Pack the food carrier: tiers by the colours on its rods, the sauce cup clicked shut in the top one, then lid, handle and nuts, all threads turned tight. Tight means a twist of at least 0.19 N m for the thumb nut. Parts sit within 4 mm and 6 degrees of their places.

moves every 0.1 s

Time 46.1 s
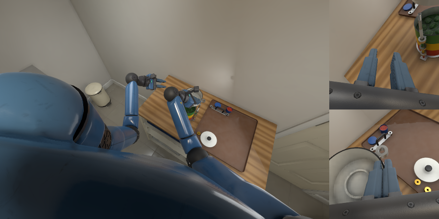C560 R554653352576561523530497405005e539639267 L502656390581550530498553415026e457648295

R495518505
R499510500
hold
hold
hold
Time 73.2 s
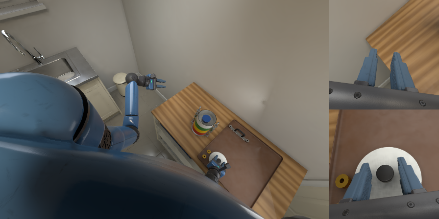C560 R597717277558562553568500426046e548642178 L502656390581550530498553415026e457648296

hold
R500500500500500500465
hold
hold
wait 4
R500491500
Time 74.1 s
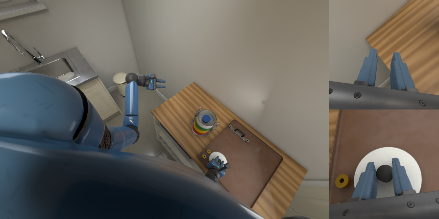C560 R597717277558562553568500426028e548642178 L502656390581550530498553415026e457648296

R499481500
R498469501
R498459503500499500500
R496454507501498500500
R493453510501498500500
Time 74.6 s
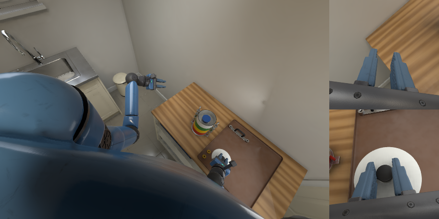C560 R595697279557562555569501428028e548638172 L502656390581550530498553415026e457648296

R490454515500497500500
R487455519500495499500
R483457525500494499500
R480459529500494500500
R479459531500493500500
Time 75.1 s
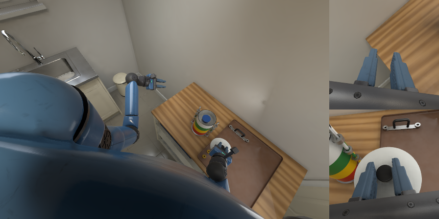C560 R585673292551562560576500435028e558641175 L502656390581550530498553415026e457648296

R478460531500492500500
R478461532500492500500
R479462534501492500500
R480464537501492500500
R483469541500492500500
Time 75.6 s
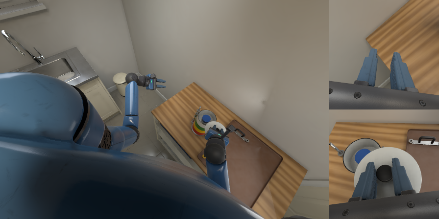C560 R574652311541562567585500447028e561650197 L502656390581550530498553415026e457648296

R487477547500491500500
R492488550500491500500
R499504548500492500500
R505519542500493500500
R506531528501495500500
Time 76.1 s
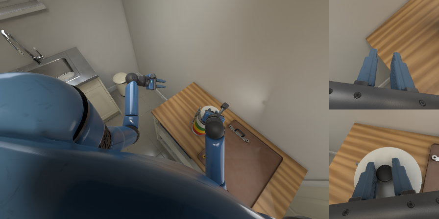C560 R572653336531562572592500460028e557653221 L502656390581550530498553415026e457648295

R504537514
R502533504
R500523500
R500512499
hold
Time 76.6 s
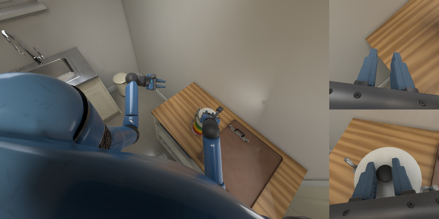C560 R573666339530561573592500461028e557653220 L502656390581550530498553415026e457648296

R500501499
hold
hold
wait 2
R500500498
hold
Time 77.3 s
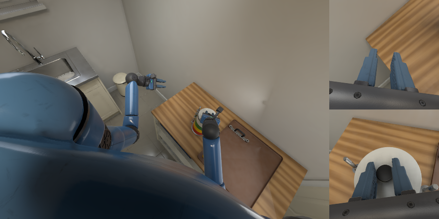C560 R573666338530562573592500461028e557653219 L502656390581550530498553415026e457648296

hold
R500499500
hold
R500501500
R500503500499499500500
R500506500
R500507500
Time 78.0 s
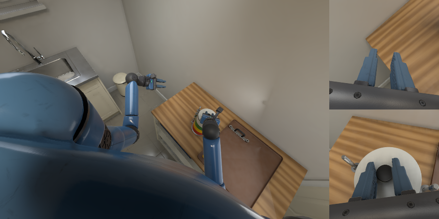C560 R573668338530562572593500462028e557653219 L502656390581550530498553415026e457648296

R500506500
R500504500
R500502499500500501515
hold
hold
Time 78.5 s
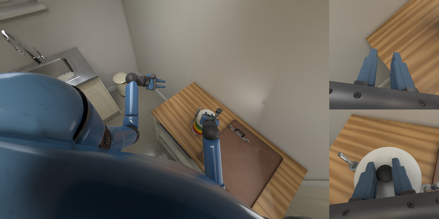C560 R573670338529563572593500462028e557653218 L502656390581550530498553415026e457648296

hold
hold
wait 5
R500500501
hold
hold
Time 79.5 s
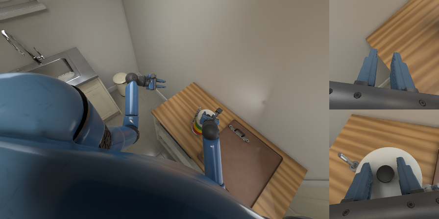C560 R573670338529563572593500462043e557653218 L502656390581550530498553415026e457648296

hold
R501493499
R505486498500501500540
R519482496500503500540
R533482494500505499540
R543486492500507499540
